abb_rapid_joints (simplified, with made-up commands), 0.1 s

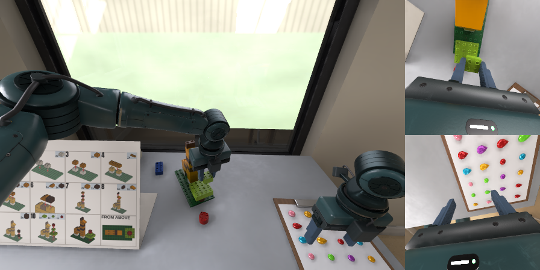R joints 93 75 -98 131 87 -86 57, 334 -283 850, 1 -1 -100, 0 -100 1, 80. L joints 107 8 -114 84 98 -72 96, 507 6 867, 19 7 -98, 39 -92 1, 30. Torso joints 302. Base. Camera 119 4 1254, 85 4 -52, 4 -100 0
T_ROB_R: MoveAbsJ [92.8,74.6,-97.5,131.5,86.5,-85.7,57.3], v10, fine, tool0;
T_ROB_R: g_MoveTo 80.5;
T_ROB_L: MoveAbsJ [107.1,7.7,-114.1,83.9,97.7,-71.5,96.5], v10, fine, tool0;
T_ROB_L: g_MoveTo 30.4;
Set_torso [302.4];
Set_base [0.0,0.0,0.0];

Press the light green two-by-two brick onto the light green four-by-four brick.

T_ROB_R: MoveAbsJ [92.9,74.6,-97.5,131.5,86.6,-85.8,57.3], v10, fine, tool0;
T_ROB_L: MoveAbsJ [107.1,10.7,-115.4,86.5,96.5,-71.5,100.4], v200, fine, tool0;
T_ROB_L: g_MoveTo 0.7;
